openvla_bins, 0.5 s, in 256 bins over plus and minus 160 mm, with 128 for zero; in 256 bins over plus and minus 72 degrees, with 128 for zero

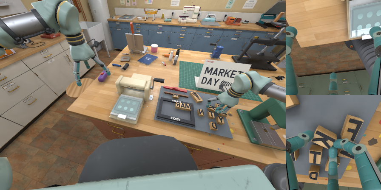R 474 93 611, 0 66 75, 84 41 -37, 30, tips 0 -51 146, 9 4 146, -8 3 147. L -261 -109 490, 0 66 75, 100 -7 6, 142, tips 0 82 147, 71 -41 147, -71 -41 147. Base. Camera 560, 0 -66 -75

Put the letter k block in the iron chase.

90 106 107 128 142 144 27 128 128 128 128 128 128 128 128 128 128 128 128 128 128 128 255 128 128 128 128 128 128 128 128 128 128 128 128
